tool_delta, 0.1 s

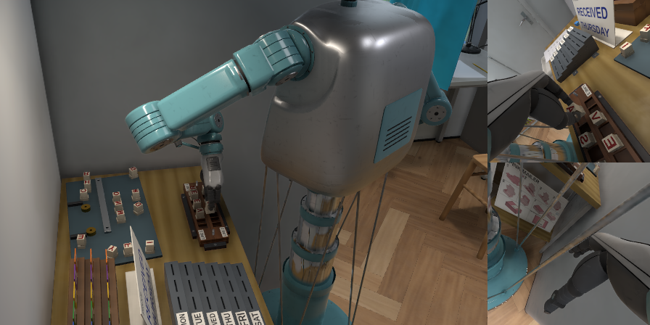R 279 874 1328, 15 99 -1, -98 15 9, 96, tips 15 -12 123, 21 106 124, 4 106 125. L -40 787 1035, 0 100 0, -31 0 95, 6, tips 16 -32 124, 16 -59 125, 6 -45 63. Base. Camera 869, 4 53 85, 100 -7 0

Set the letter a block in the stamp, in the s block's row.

R500500500 L484498505500499503494t501485495i502514495m500500500 B500500500
